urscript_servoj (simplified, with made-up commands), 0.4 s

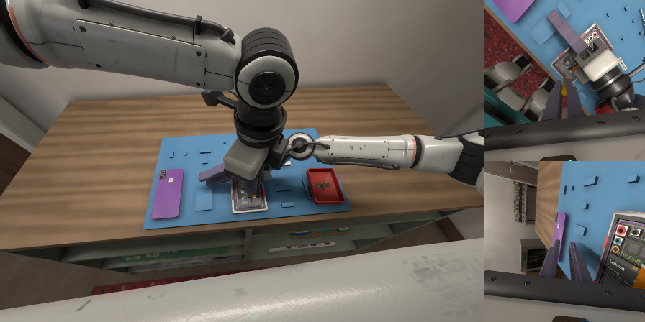R joints 63 43 -93 106 -60 23 -153, 407 52 54, 5 90 -44, -2 -44 -90, 20. L joints 107 3 -99 103 105 -78 153, 328 -58 136, 0 0 -100, 82 -58 0, 10. Torso joints 397. Base. Head -8 54. Camera 142 -10 495, 58 -8 -81, -13 -99 0
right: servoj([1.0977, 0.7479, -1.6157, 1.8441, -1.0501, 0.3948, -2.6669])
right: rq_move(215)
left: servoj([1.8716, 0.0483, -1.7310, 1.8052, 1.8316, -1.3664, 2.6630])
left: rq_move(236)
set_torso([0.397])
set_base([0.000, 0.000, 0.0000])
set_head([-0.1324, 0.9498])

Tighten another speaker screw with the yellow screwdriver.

right: servoj([1.1004, 0.7487, -1.6164, 1.8461, -1.0511, 0.3947, -2.6637])
left: servoj([1.8674, 0.0476, -1.7346, 1.8020, 1.8275, -1.3643, 2.6600])
left: rq_move(255)
set_base([0.000, 0.000, -0.0001])
set_head([-0.1335, 0.9489])
